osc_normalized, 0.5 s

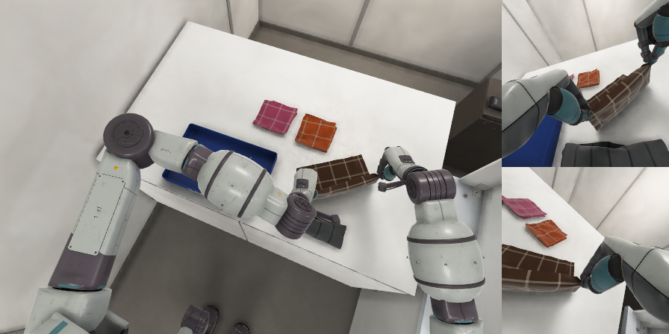R 867 -296 952, 0 1 -100, 94 35 1, 0, tips 18 49 153, 25 62 154, 9 56 78. L 705 -106 947, 14 -16 -98, -92 -38 -7, 0, tips 21 -48 154, 27 -64 155, 9 -56 78. Base. Camera 404 -83 1847, 30 20 -93, 45 -89 -4

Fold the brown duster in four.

[0.001, 0.000, -0.018, 0.000, 0.000, 0.000, 1.00, 0.000, 0.000, 0.000, 0.000, 0.000, 0.000, 0.000, 0.000, 0.000, 0.006, -0.001, -0.018, -0.004, 0.006, 0.000, 1.00, 0.000, 0.000, 0.000, 0.000, 0.000, 0.000, 0.000, 0.000, 0.000, 0.000, 0.000, 0.000]
